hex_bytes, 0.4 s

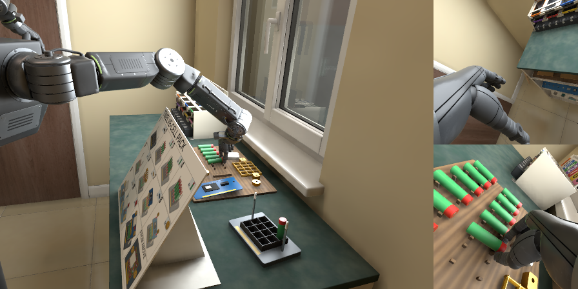R 52 475 1029, 0 100 0, -30 0 95, 6, tips 12 26 105, 13 52 106, 5 37 59, -8 34 52, -18 33 47. L -676 152 1160, 0 100 0, -28 0 -96, 81, tips 13 10 103, 18 -89 104, 3 -90 105, -11 -90 102, -24 -88 86. Base. Camera 500, 2 38 93, 100 -6 0

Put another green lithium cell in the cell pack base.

8847F76F3800800800FFF800800800800800800800800800800800800800800800800800800800800800000800800800800800800800800800800800800800800800800800800
